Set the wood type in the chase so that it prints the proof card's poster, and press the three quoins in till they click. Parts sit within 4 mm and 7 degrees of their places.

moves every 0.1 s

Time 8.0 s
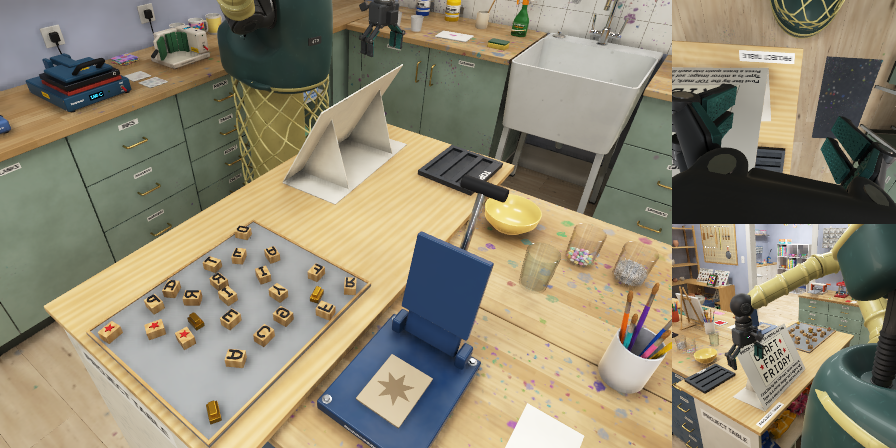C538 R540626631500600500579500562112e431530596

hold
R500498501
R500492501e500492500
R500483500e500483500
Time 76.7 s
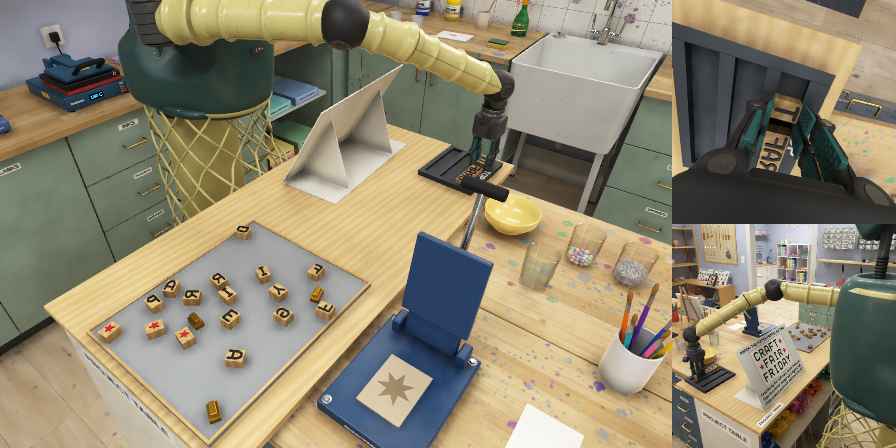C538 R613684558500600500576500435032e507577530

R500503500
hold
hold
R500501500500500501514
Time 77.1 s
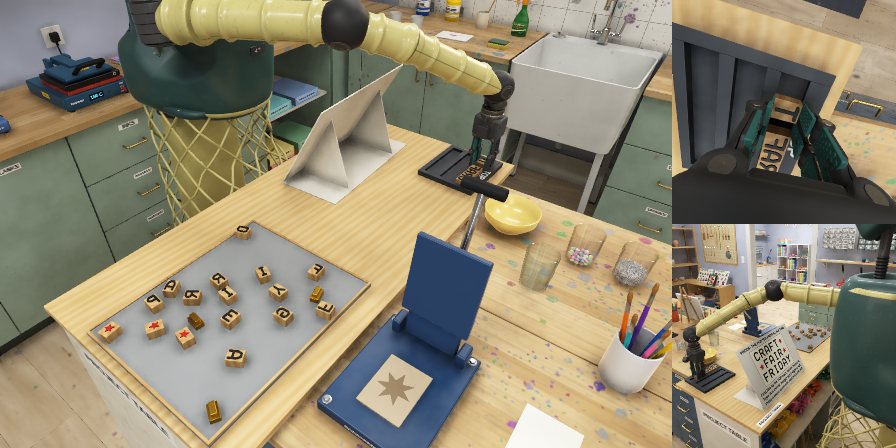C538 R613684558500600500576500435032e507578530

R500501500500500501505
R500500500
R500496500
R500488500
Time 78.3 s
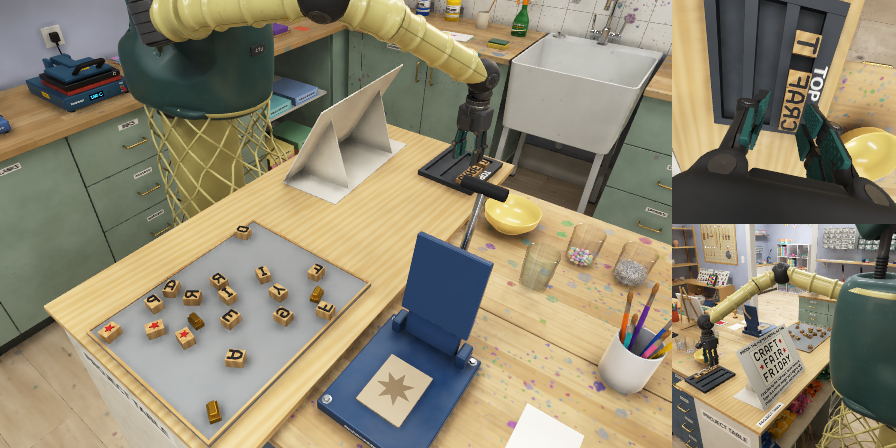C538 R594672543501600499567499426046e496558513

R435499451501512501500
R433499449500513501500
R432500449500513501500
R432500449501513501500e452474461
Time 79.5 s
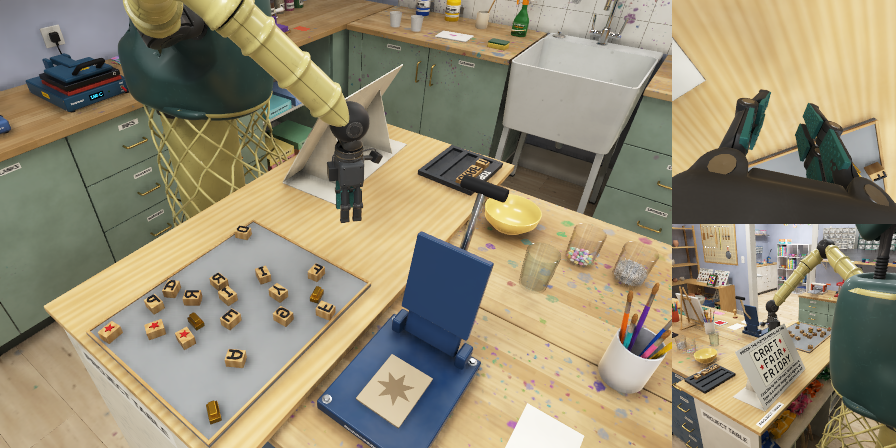C538 R506672478501600500516500401046e425528467

R433500449500513501500
R433500449499513501500e436498487
R433500449499512501500e436499490
R434500450500512501500e434503492
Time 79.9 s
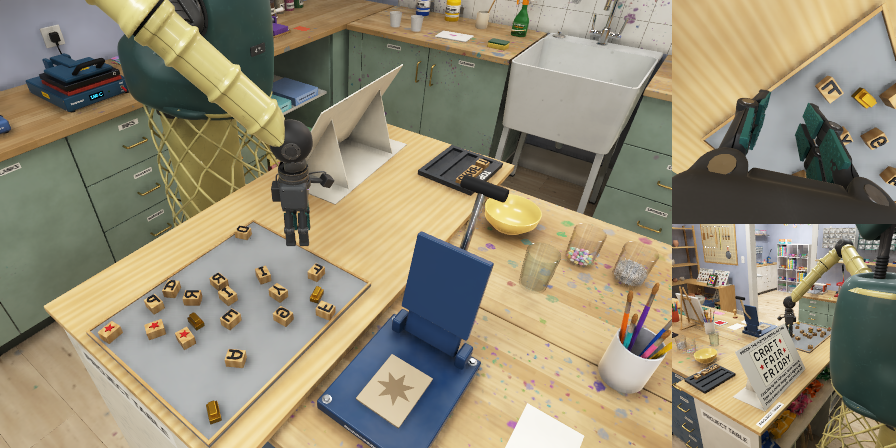C538 R476672456501600500497500400046e395528461

R433500449500513502500
R433500448499513502500
R434500448499513501500
R434500450499512501500
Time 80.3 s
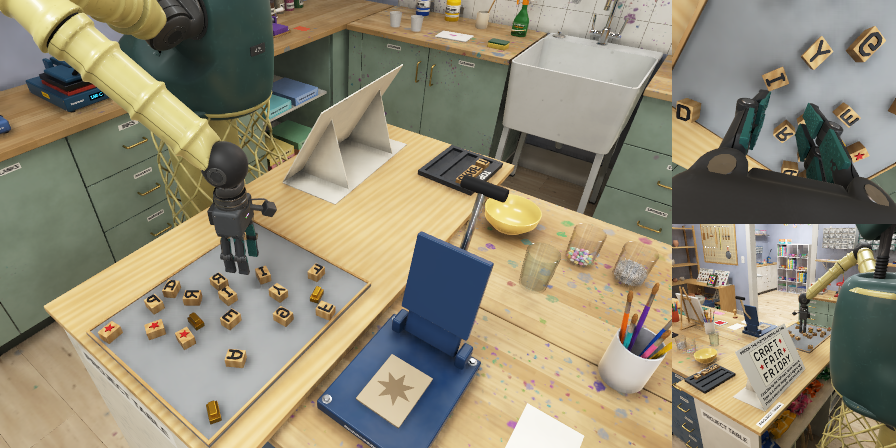C538 R447672434501600501478501403046e364533460

R434500451499512501500e446510508
R437500454499512502500
R441500458499511502500
R445499462500510501500e469505509
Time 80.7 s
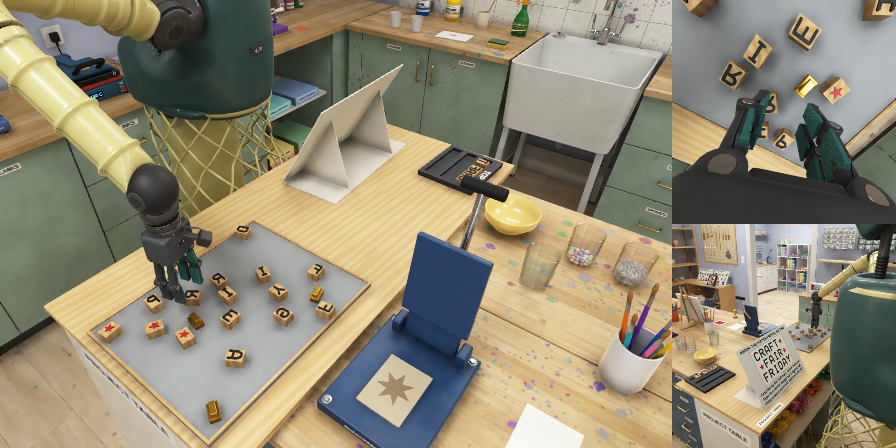C538 R423672417501600500463501407046e342538464

R449500466500509501500e491490508
R455500470499508502500e510478506
R461501474499507502500e514480504
R468503480499505501500e510490501
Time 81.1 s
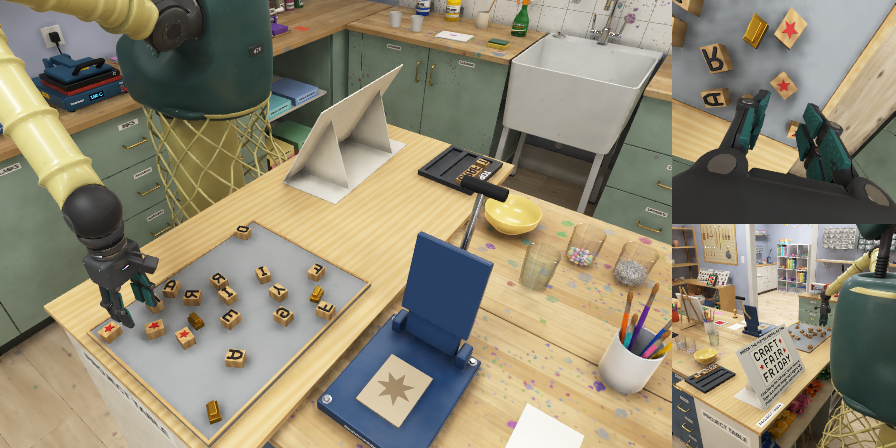C538 R401674402501600501451501413046e341532467

R473506486499504501500e502501499
R479506492499504501500e503503497
R485506497e507501497
R492504500e504503497
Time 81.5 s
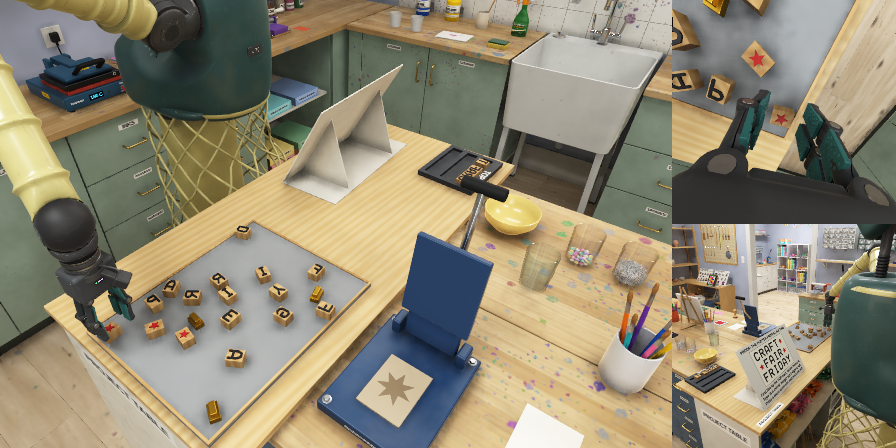C538 R392677398500600500448500415046e344530467

R496503503e498508497
R499501503
hold
hold
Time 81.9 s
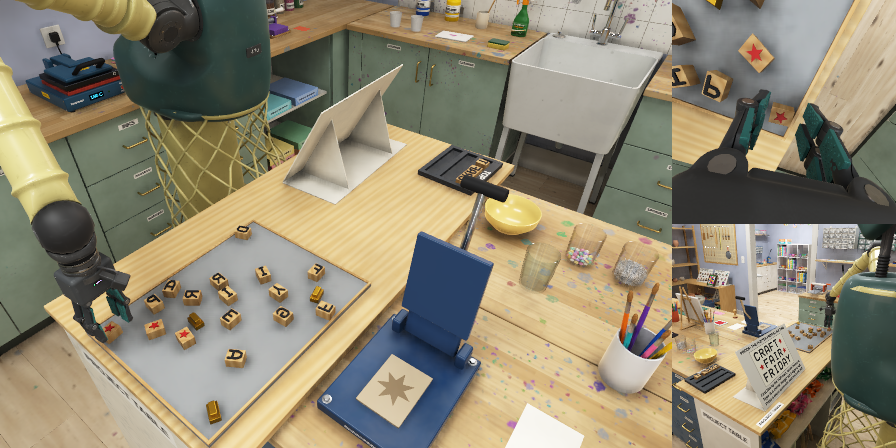C538 R391678398500600500448500415046e346529467

hold
hold
hold
hold
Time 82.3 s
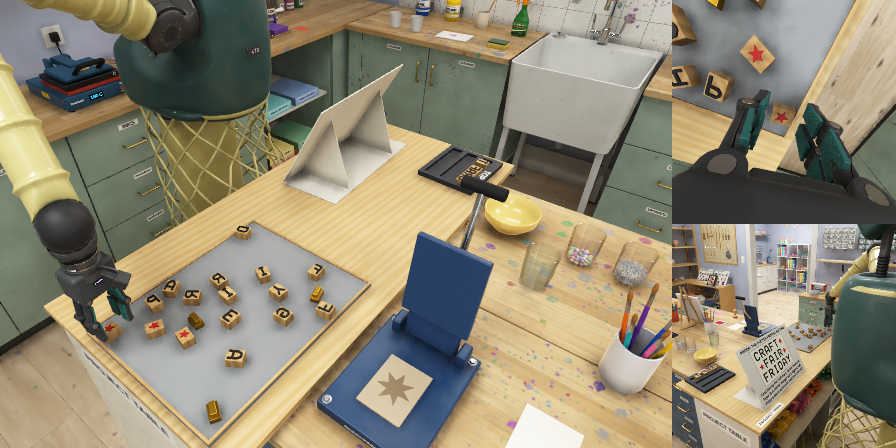C538 R391677399500600500448500415046e346528467

hold
R501501501
hold
R500502501
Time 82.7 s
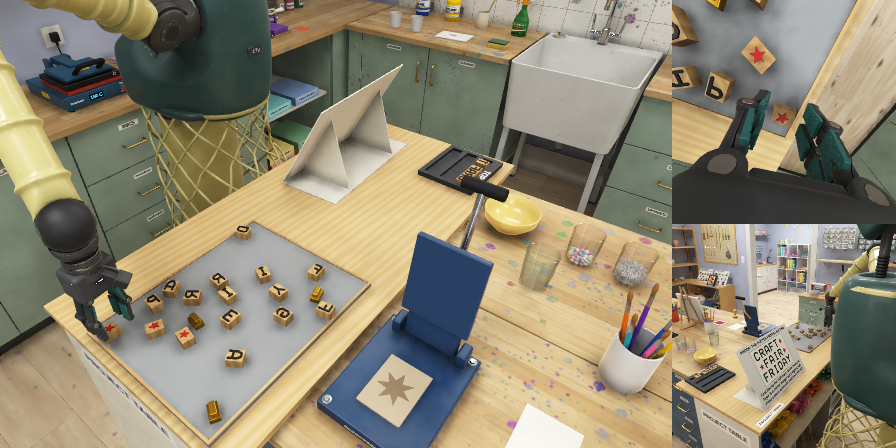C538 R391677399500600500448500415046e346529467

hold
hold
hold
R499506499
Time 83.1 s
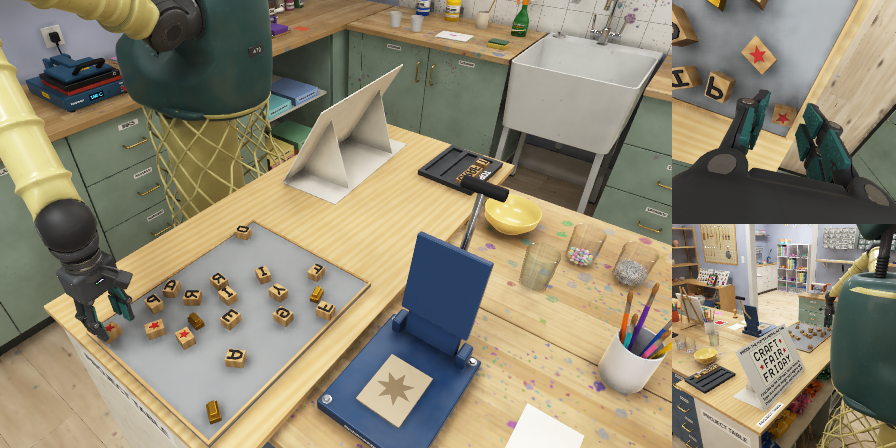C538 R391678399500600500448500415046e345530467

R499512499500499500500
R499515499
R500514499
R500511500
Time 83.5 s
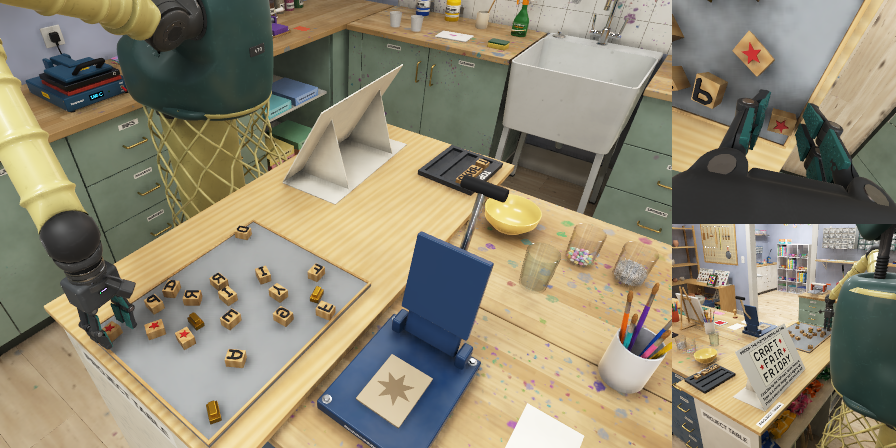C538 R391684398500600500448500414046e345535465

R499507501500500500478
R500502500
hold
R501499501
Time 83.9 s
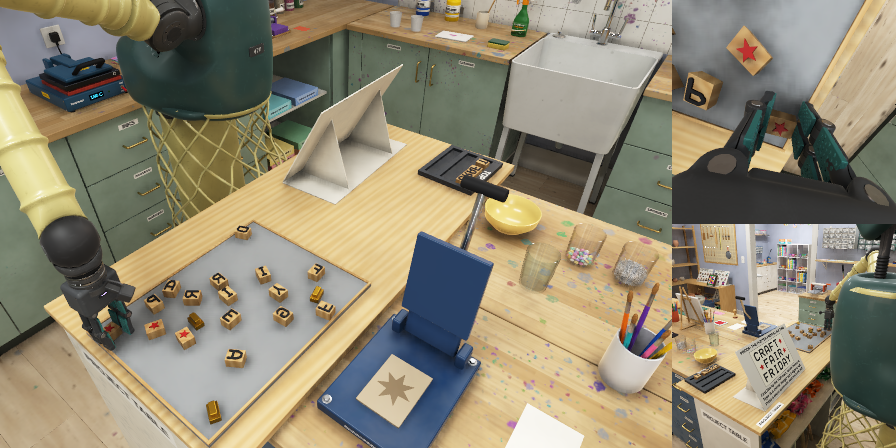C538 R391685398500600500448500414032e345537464

R501497502
R501488502
R502479503
R502474504
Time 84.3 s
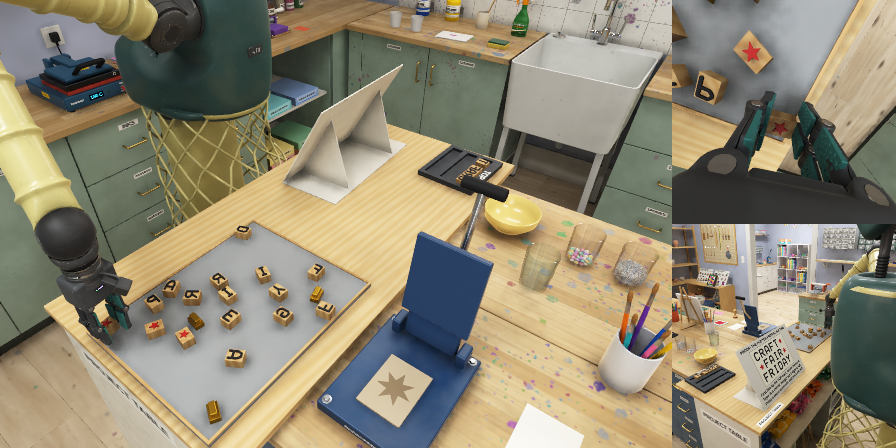C538 R391680398500600500448500414032e345532466

R505473505
R510478509500498500500e499493504
R515484512500497500500e502497501
R522490516500496501500e503503497
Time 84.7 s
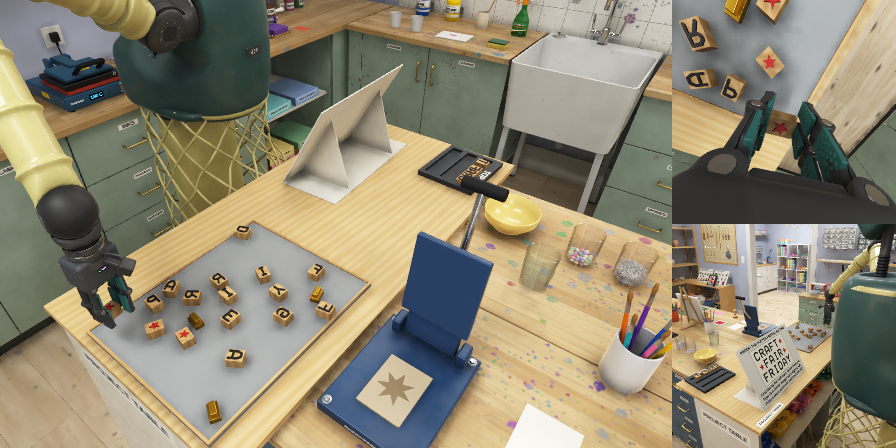C538 R394672400501600500450500413032e347524470

R527496520500496501500e505506494
R531499524500495500500e508507493
R536500526500493499500e510507493
R542500530500492499500
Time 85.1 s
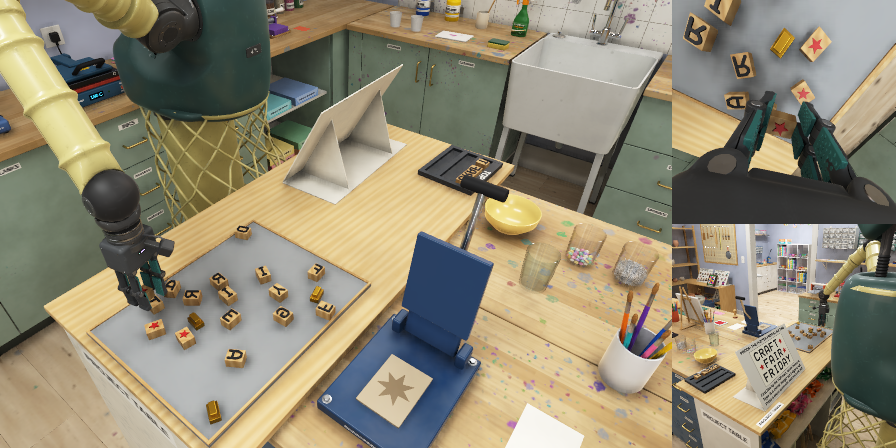C538 R410671412500600500459500409032e355519470

R546500534500491500500
R552500537500490500500e526503493
R557500540501490499500e533502494
R561501543501489499500
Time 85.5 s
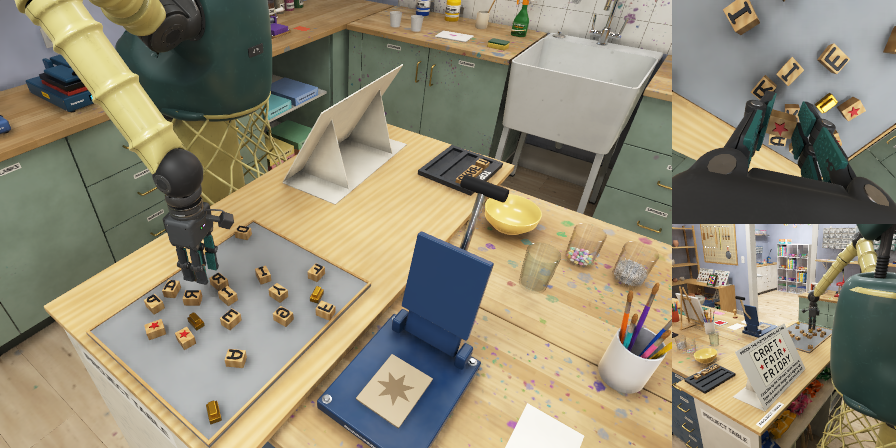C538 R434670429499600500474500404032e372516469

R563501545500488499500
R563502545501488499500e549499500
R563502544501488499500e553498503
R563502544501488499500e554499506
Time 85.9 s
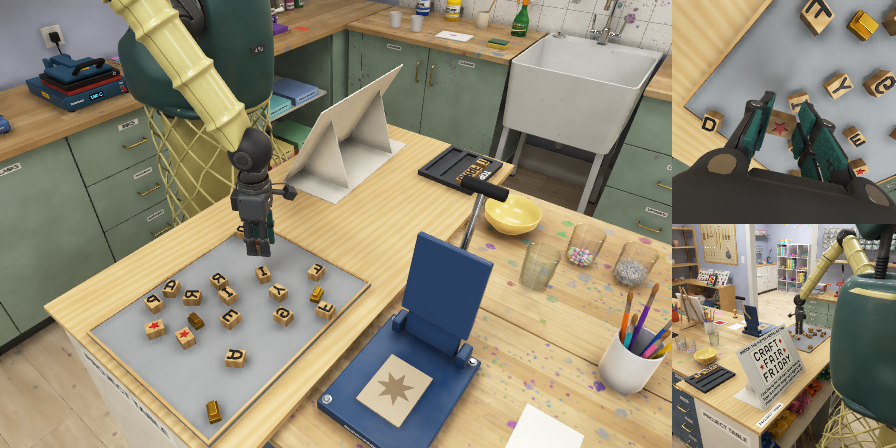C538 R463671449499600499492499400032e396514469

R565500547501488499500e555499510
R567498550500488499500
R567498550500488499500
R567498548501488499500e553505516
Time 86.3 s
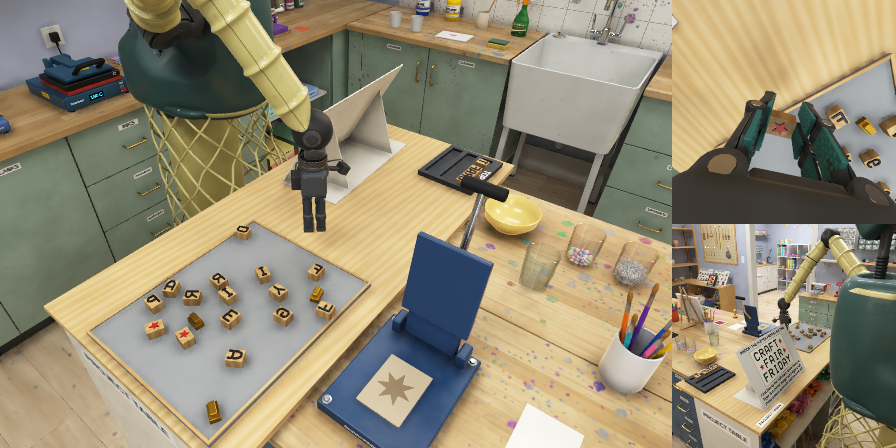C538 R489671468499600499508499400032e421514475

R566499546501489499500e553507518
R567499547500488499500e551510519
R567499549500488499500e549512520
R567499548500488499500e548514522
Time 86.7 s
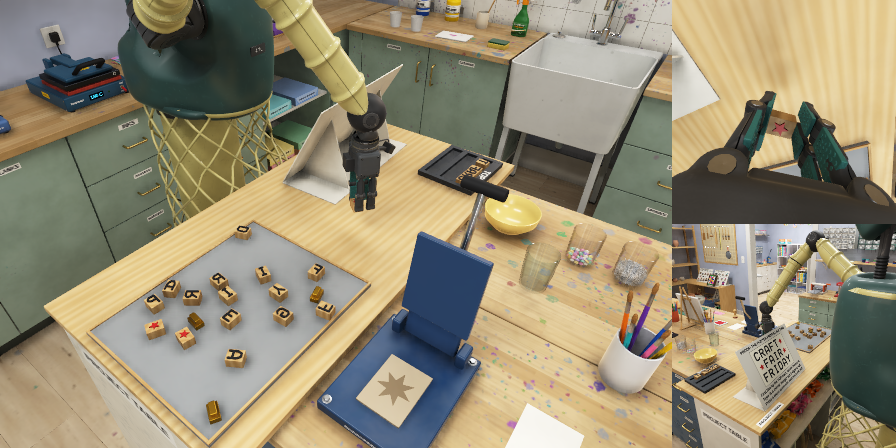C538 R522671492499600500528500404032e445518484

R566499547500488499500e547516523
R567499547500488499500e546519523
R567499547500488499500e545521525
R567499548500488499500e544524527
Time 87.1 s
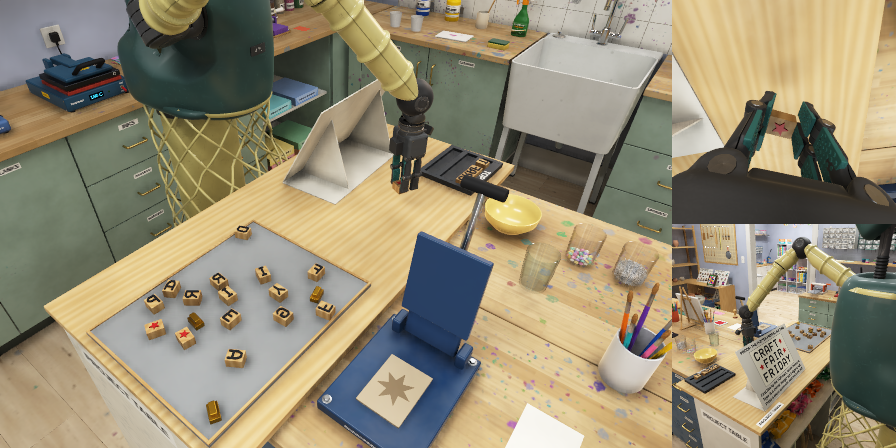C538 R548671510499600500543500410032e466526494

R567499548500488499500e543526529
R567499547500488499500e542527532
R567499547500488499500e541531534
R568499548500488499500e540534537
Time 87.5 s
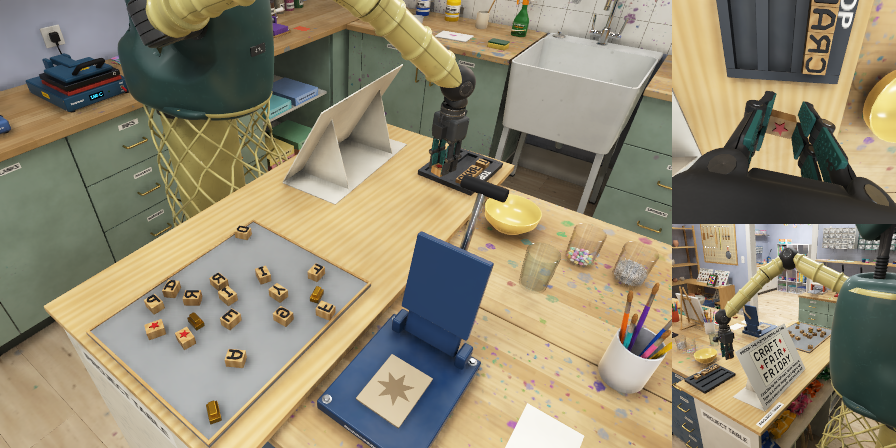C538 R581671534499600500561501421032e485539508

R567500548500488499500e539537541
R566501549500490498500e538539546
R563503549500491498500e535542550
R554506544499493498500e531544548
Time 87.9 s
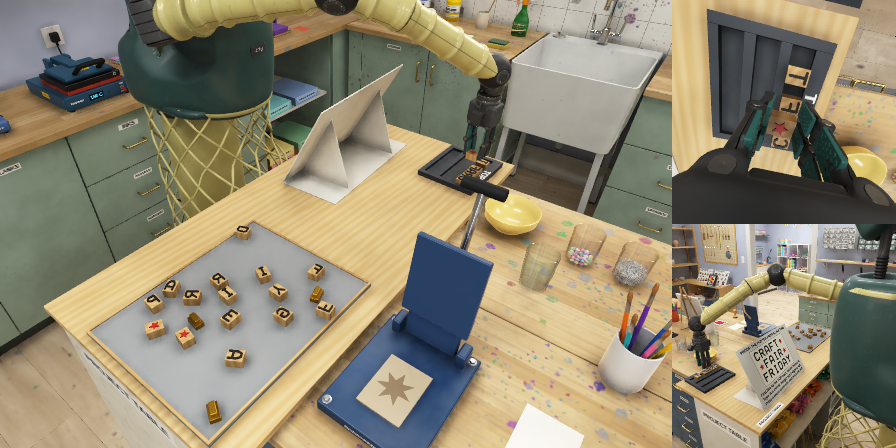C538 R609672556499600501572501431032e503558528

R543509537499495498500e522546536
R525506520500497498500e513532519
R509502504500499499500e502511505
R501498497
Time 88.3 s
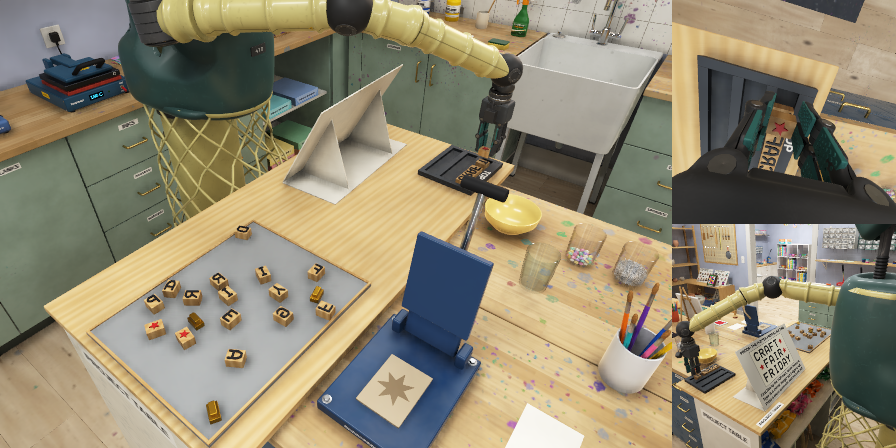C538 R618675563500600500575500434032e509571538

hold
hold
hold
R500499498
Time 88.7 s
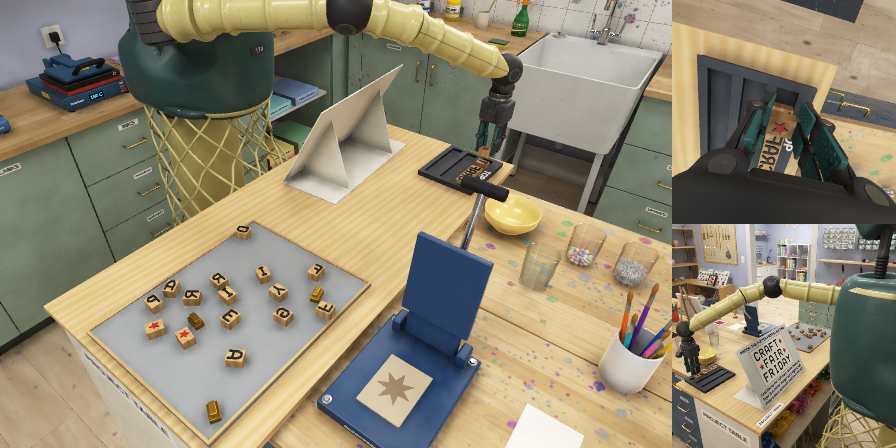C538 R618675563500600500575500434032e509571538

hold
hold
hold
R509503508500499500500
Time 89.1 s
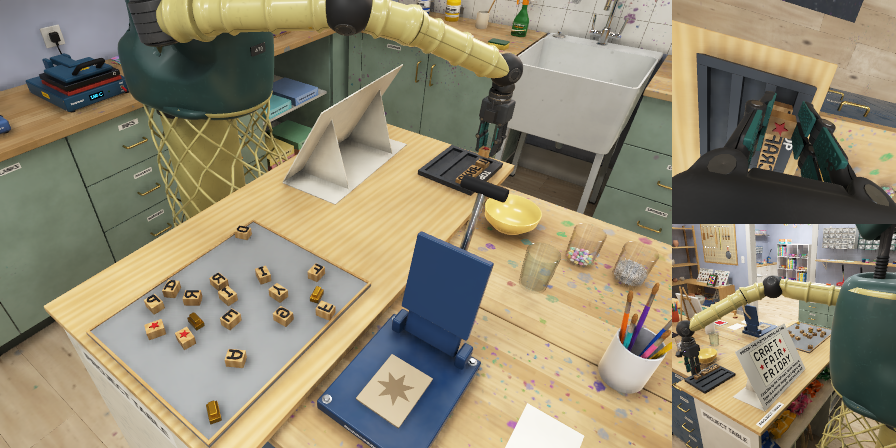C538 R618674563500600500575500434032e509571538

R516507516
R514510517
R510509511
R504509505
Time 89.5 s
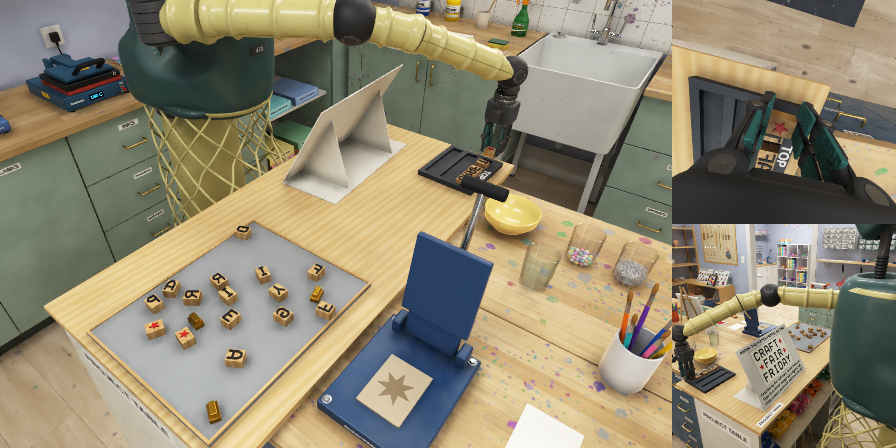C538 R624678569499600500575501434032e512580546

R501509501
R500507501
R500504501
hold
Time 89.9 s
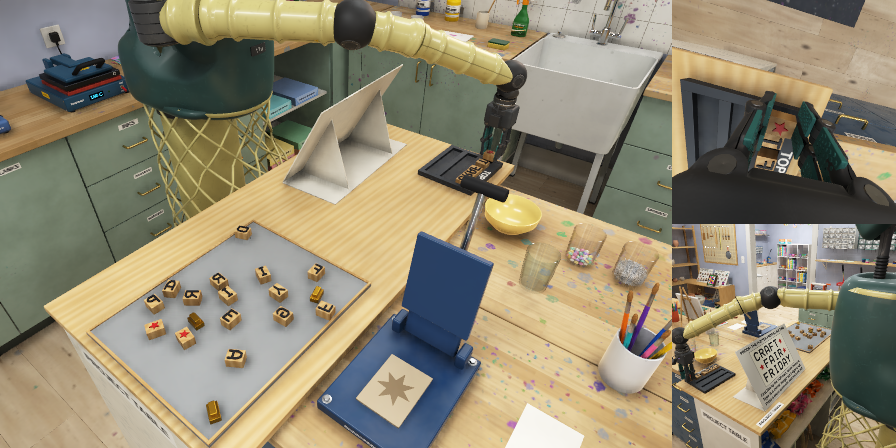C538 R624681569500600500575500434032e512583547

hold
hold
hold
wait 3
R499499501
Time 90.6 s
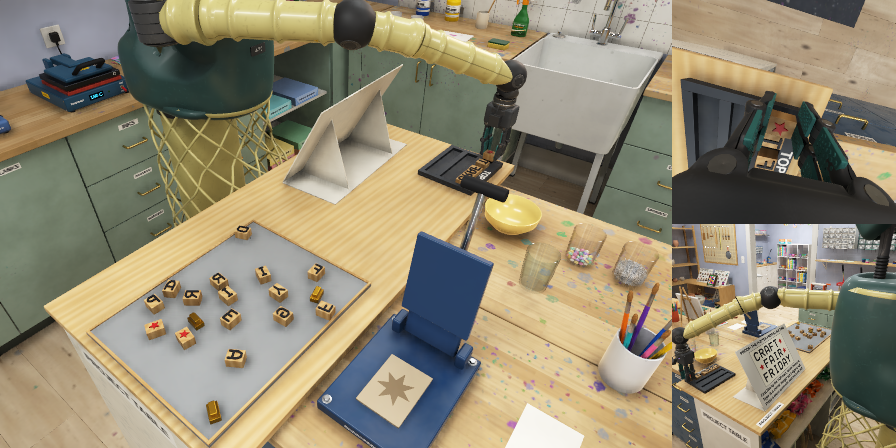C538 R624681569500600500575500434032e512583547

hold
hold
R500500500
hold
R499501500500499500500
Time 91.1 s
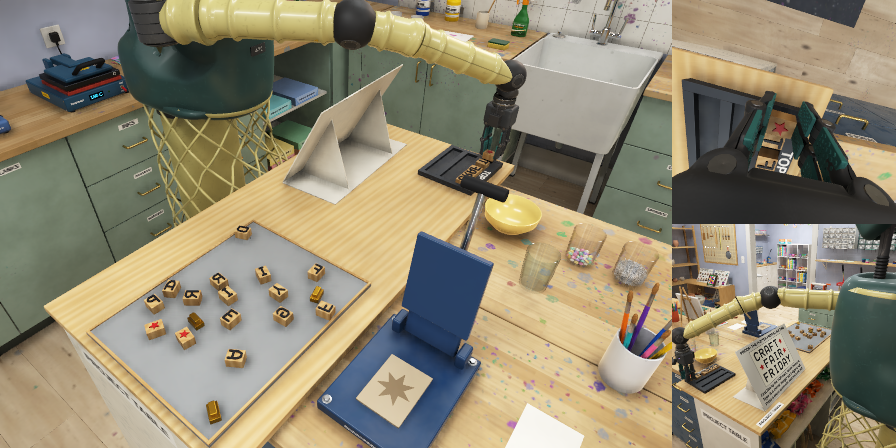C538 R624681569500600500575500434032e512582547

R497501500500498500500
R496501499
R495501496
R494501494
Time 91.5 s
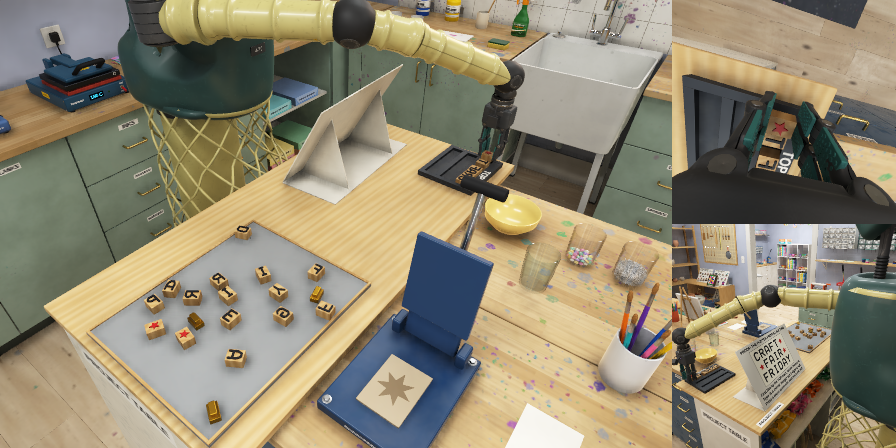C538 R622682568500600500576500436032e512581545

R494500493
R496499496
R500499500
R502500503498500498500
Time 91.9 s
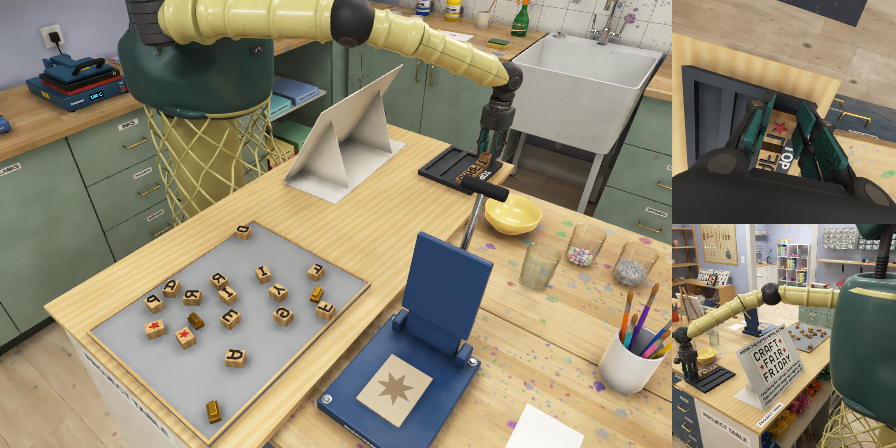C538 R621681566500600500576500435032e511580543

R501500502494500493500
R499500501493500491500
R498501500495500494500
R498503501497499497500
